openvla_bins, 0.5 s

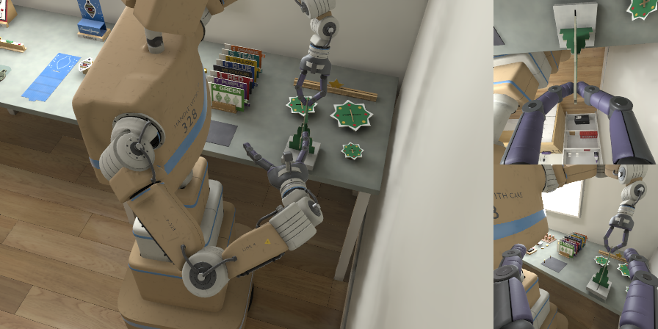R 74 -55 1216, -19 -71 68, 98 -19 8, 126, tips 0 -74 146, 0 74 147. L 187 -193 1512, -14 84 52, 94 28 -20, 0, tips 0 7 145, 0 -7 146. Base. Camera 1293, 0 -64 -77

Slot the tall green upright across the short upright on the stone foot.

128 128 128 128 128 128 255 128 128 128 128 128 128 128 143 145 130 128 128 0 128 128 128 128 128 128 128 128 128
